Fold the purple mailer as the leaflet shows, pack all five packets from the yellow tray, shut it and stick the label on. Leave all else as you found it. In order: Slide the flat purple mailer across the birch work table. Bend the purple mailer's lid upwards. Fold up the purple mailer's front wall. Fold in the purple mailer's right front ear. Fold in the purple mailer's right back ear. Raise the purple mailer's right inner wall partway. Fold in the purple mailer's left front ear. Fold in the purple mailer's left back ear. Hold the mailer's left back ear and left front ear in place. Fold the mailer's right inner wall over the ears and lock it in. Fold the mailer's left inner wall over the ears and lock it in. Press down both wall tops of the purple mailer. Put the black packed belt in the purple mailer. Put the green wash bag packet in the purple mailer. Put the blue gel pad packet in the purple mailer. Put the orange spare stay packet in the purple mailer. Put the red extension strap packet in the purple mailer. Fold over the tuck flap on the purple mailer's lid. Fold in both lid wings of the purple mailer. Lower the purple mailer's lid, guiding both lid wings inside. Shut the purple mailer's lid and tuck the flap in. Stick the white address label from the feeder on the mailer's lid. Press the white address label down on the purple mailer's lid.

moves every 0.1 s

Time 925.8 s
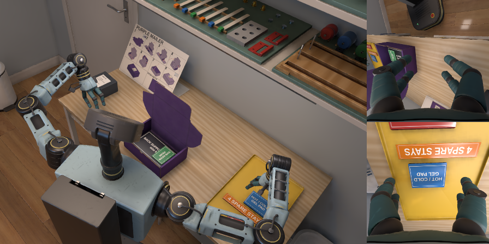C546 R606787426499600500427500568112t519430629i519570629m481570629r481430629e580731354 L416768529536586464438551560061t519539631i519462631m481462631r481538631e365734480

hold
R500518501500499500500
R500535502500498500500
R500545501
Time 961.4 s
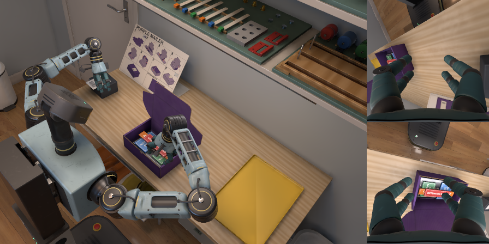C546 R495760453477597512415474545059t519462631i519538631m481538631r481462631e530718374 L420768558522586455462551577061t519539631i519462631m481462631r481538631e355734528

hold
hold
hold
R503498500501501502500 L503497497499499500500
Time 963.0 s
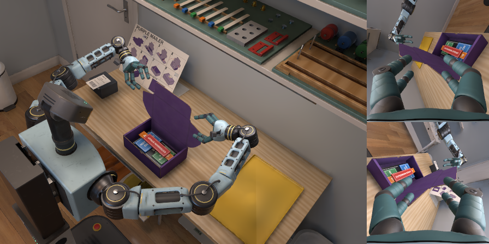C546 R534738475421535550500419558059t519462631i519538631m481538631r481462631e531729386 L468739540553535423443582498060t519538631i519462631m481462631r481538631e383736532

L509492495
hold
hold
hold
L500499499500499500500
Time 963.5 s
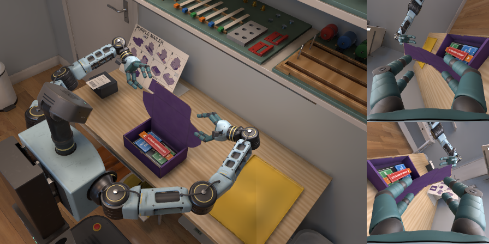C546 R536737476421530553507418557059t519462631i519538631m481538631r481462631e531730387 L470737539555530422444582492060t519538631i519462631m481462631r481538631e384737532

hold
R498499500
hold
L499500499
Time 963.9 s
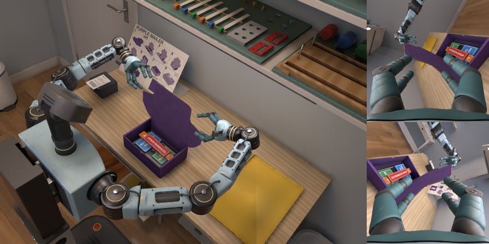C546 R535737476421530553507418557059t519462631i519538631m481538631r481462631e531730387 L470737539556530423444582491060t519538631i519462631m481462631r481538631e383737532

R498500500
hold
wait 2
R484499514 L513499484
R470499528501500499500 L527499468501500499500
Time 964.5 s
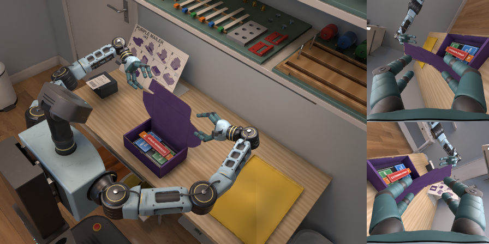C546 R535737477421530553507418557059t519462631i519538631m481538631r481462631e531730387 L471737538556530423444582491060t519538631i519462631m481462631r481538631e383737532

R458499540 L538500457
R457499541502500498500 L539500455502500498500
R465501530506500494500 L529501464505500494500
R476502517511501489500e500498496 L516502476510500488500
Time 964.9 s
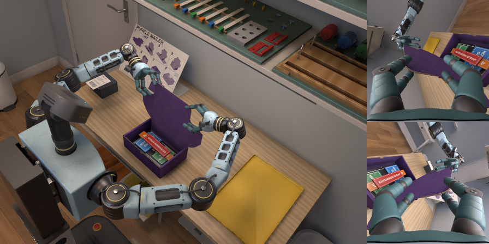C546 R522737488421531554505417555059t519462631i519538631m481538631r481462631e531730391 L483737527556531423445583493060t519538631i519462631m481462631r481538631e387738531

R486504505515501485500e501500487 L505504486515500484500
R491504499518501482500 L498504491517500482500e483504502
R493505496518500481500 L495505493518500481500
R493505494518500481500 L494505494518500481500
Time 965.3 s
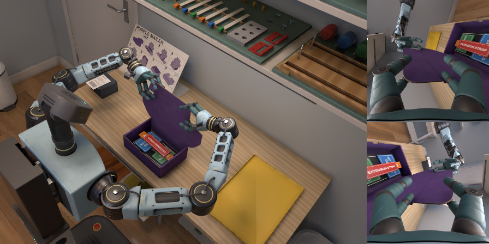C546 R519739490427533560491409540059t519462631i519538631m481538631r481462631e531730385 L484738523562534429460591508060t519538631i519462631m481462631r481538631e383740531

R493505493518500481500 L493506493518500481500
R493506493518500481500 L493506493518500481500r500501500
R493507493518500481500 L493507493518501481500m500501500
R493508494518499481500 L494509494518501481500
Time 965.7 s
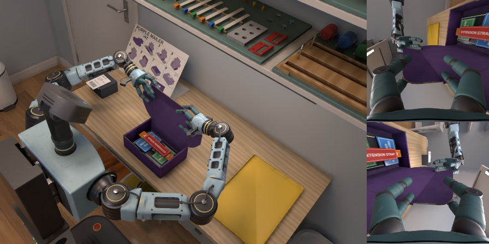C546 R517741488434534567473406521059t519462631i519538631m481538631r481462631e531732378 L483740521569534436478594527060t519538631i519462631m481461631r481537631e375742531

R494509494518499481500 L494510494518501481500
R494511494518499481500 L494511494518500481500
R494512494518499481500 L494512494518501481500r500503501
R494514495518500481500 L494513495518501481500m500502501
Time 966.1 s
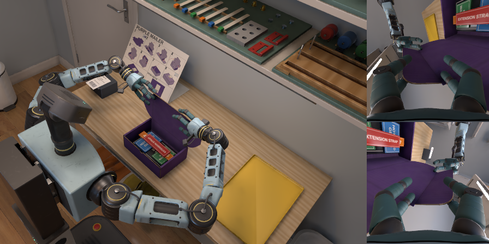C546 R516743486440533573457410505059t519462631i519538631m481538631r481464631e531734372 L481743520575533442494590543060t519538631i519462631m481461631r481536631e368745530

R495515495518500481500 L495515495518501481500r500504501
R495518496518500481500r500496500 L495518496518500481500r500505500
R495525496517500481500 L496525496518500481500m500503500
R496533496516499483500m500499499r500495499 L496534496516500483500r500505500
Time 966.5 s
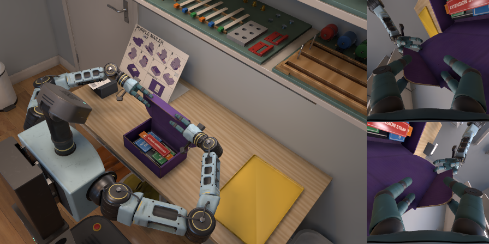C546 R514748485446528579440421488059t519462631i519538631m481539631r481464631e529738366 L480747518581529448511579560060t519538631i519462631m481461632r481537632e362748528

R497540497508499491500 L498541497508501492500
R499544499498500501500 L499544499499500502500r500505500
R501539501490500510500m500498500r500496500 L501540502490500511500
R502532502486500514500r500496500 L502532502487500515500r500505499
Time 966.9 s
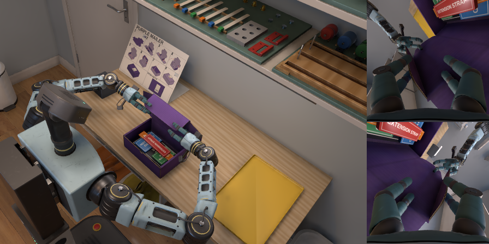C546 R514761484447527581436426483059t519462631i519538631m481539630r481462630e529743365 L479760518582527450516574565060t519538631i519462631m481461631r481538631e360753526

R502521502488500512500 L502521502489500513500m500503499
R503511499493500507500m500497501 L499511503m500504499
R511503487499500501500r500498501 L488503512499500502500
R521498474503500497500m500495501 L476498523503500497500m500505500
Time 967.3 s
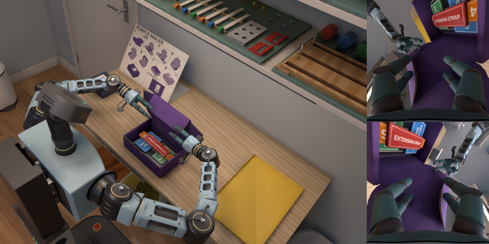C546 R514766485444529578443418490059t519462631i519538631m481540631r481460630e529743367 L479766519579530447508581557060t519538631i519462631m481460631r481541631e362753527

R530495464505500494500m500495500r500501501 L466495532505500494500m500505500r500498500
R533493462506500494500r500503500 L463494534506500494500r500497501
R525495471 L472495526505500495500
R515496483m500501500 L483497515m500501500r500498500
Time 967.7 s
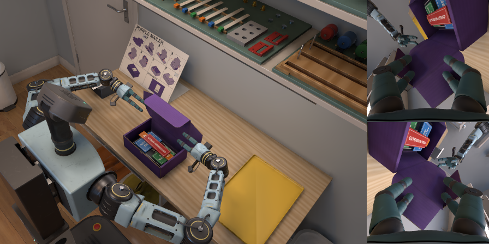C546 R525765474446528579439422486059t519462631i519538631m481536631r481461631e527742359 L469765528581529449512578562060t519538631i519462631m481464631r481540631e354751525

Lm500498500
Rm500502500 L497499502r500499500
R500499498500500499500
hold
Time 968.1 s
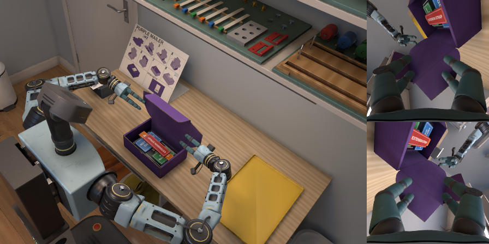C546 R526764472446528580438423485059t519462631i519538631m481537631r481461631e526742358 L467764530581528449513577563060t519538631i519462631m481463631r481538631e353750525

Lm500499500
R502497497t500506500i500494500m500494500r500506500 L497496501500501500500t500494500i500506500m500506500r500494500
R513481487500498498500t500512500i500488500m500488500r500512500 L487480513502502500500t500488500i500512500m500512500r500488500
R526464477501495494500t500512500i500488500m500488500r500512500 L478464526506505500500t500488500i500512500m500512500r500488500
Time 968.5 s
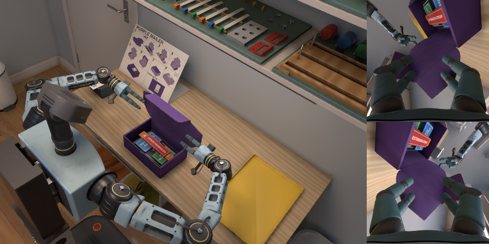C546 R527764472446528580438423485054t519465631i519536631m481535631r481464631e526741357 L467764530581528449513577563055t519535631i519464631m481465631r481536631e353750525

R530459479501488485500t500512500i500488500m500488500r500512500 L480459531515512499500t500488500i500512500m500512500r500488500
R527465488501480475500t500506500i500494500m500494500r500511500 L489465528524519498500t500499500i500502500m500502500r500498500
R522476500501474468500t500506500i500494500m500494500r500505500 L500477522531525498500t500492498i500513497m500512497r500487497
R518485508501471465500i500495500m500495500r500505500 L508485517535528498500t500496500i500505500m500504500r500495500
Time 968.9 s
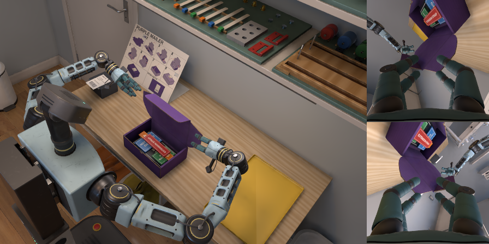C546 R536752467441539571427438472028t519478631i519523631m481523631r481478631e529738363 L461752540573539443525562574032t519524631i519476631m481477631r481524631e360746528

R514490512501470464500t500504499i500494499m500494499r500504499 L512489512537529498500i500505500m500504500r500495500
R510492514501470463500t500501500i500499500m500499500r500501500 L514491509537529498500t500495499i500508498m500508498r500492498
R508494515501470462500i500499500m500499500r500501500 L515494506538529498500t500485494i500523491m500523491r500477491
R505498517501471463500 L517498504537528498500t500500501i500499501m500499501r500501501
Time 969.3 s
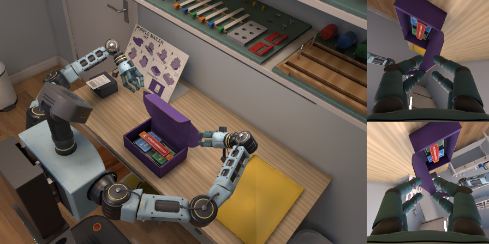C546 R540750471440560553422469446022t519481631i519519631m481519631r481480631e531734379 L465750544555561443550531581011t519514629i519487629m481488628r481512629e376741531

R498510522501474466500 L522511496534525498500t500505502
R489524526501478472500e499493531 L525524488528521498500r500512504
R482533526501485481500e499501521 L525533481519514499500m500494502
R479534523 L522534479i500498500
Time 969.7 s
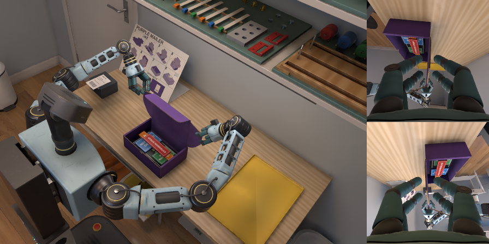C546 R539756478450576540432494427022t519481631i519519631m481519631r481481631e531731389 L472756542543577453569506572021t519519631i519482631m481482631r481518631e385739531

R484525515500497495500 L514525484
R490514508
hold
R497502500
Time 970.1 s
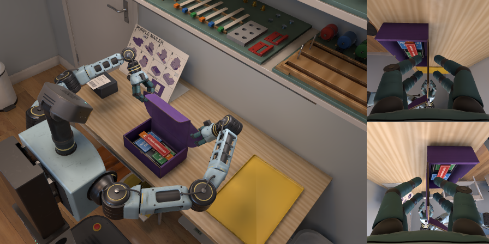C546 R535763481452579539434496425022t519481631i519519631m481519631r481481631e531733391 L475762539542579455571503571022t519519631i519481631m481481631r481519631e386741531

hold
L500500499
R499499499500501500500t500506500i500495500m500495500r500505500 L499500499500499500500t500495500i500504500m500505500r500495500
R496499497500508500500 L497500496501492500500
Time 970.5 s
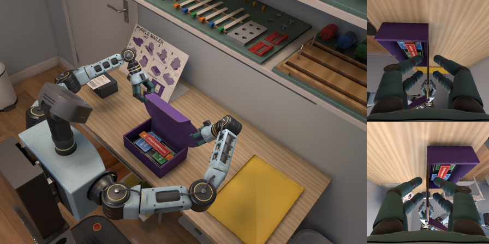C546 R535763481452579539433496426017t519484631i519517631m481517631r481483631e531733390 L476763539542579455570503571018t519517631i519483631m481483631r481517631e386741531

R493499494500515499500t500506500i500495500m500495500r500505500 L494499494501485500500t500495500i500504500m500505500
R490499492500521499500t500506500i500495500m500495500r500505500 L492499491501479500500t500495500i500504500m500505500r500495500
R489498492500525499500t500506500i500495500m500495500r500505500 L492498490500476500500t500495500i500504500m500505500r500495500
R488498493500526500500t500506500i500495500m500495500r500505500 L493499489500475500500t500495500i500504500m500505500r500495500
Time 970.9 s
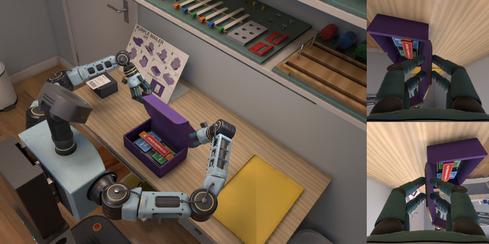C546 R533763480463579548419497442005t519490632i519511631m481512631r481488631e531733382 L474763536550579466553503585008t519512631i519487631m481489631r481512631e378742531

R488499494500526500500t500501500i500495500m500495500r500505500 L494499488500474501500t500499500i500504500m500505500r500495500
R488499495500526500500t500500499i500495500m500500499r500505500 L494499487500474500500i500504500m500500499r500495500
R487499495500526500500i500495500m500500499r500505500 L495499487500475500500i500504500r500495500
R487499496499526500500t500505498i500497499m500495498r500502499 L495499487500475500500i500504500r500496500
